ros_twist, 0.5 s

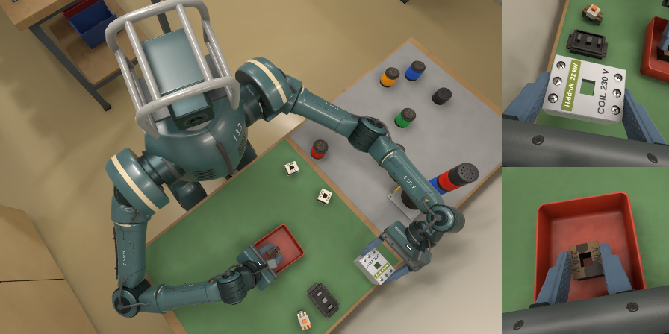R 403 -43 38, 1 69 -72, 100 0 1, 33. L 599 135 142, 0 -72 -70, -100 0 -1, 76. Base. Camera 409 -117 1006, -25 19 -95, 64 77 -2

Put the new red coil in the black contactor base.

right_twist: {linear: {x: 0.000, y: -0.001, z: -0.002}, angular: {x: 0.00, y: 0.00, z: 0.00}}
right_gripper: {position: 0.047}
left_twist: {linear: {x: 0.000, y: 0.000, z: 0.000}, angular: {x: 0.00, y: 0.00, z: 0.00}}
left_gripper: {position: 0.066}
cmd_vel: {linear: {x: 0.000, y: 0.000}, angular: {z: 0.000}}
